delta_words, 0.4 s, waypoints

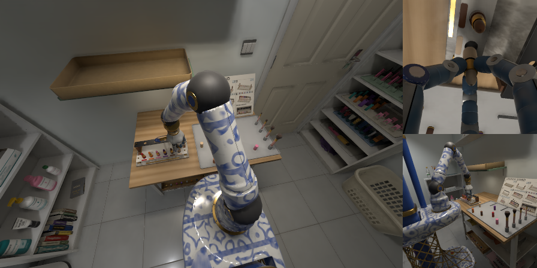R -136 676 409, 1 100 1, 15 -1 99, 10, tips 0 -12 146, 12 7 146, -11 6 146. Base. Head -11 54. Camera 771, 0 80 59, 100 0 0

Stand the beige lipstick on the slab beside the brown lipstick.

R left 1 down 7 tipaway 1 tipleft 1 close 10t500509495i489492493m512495493 E500500
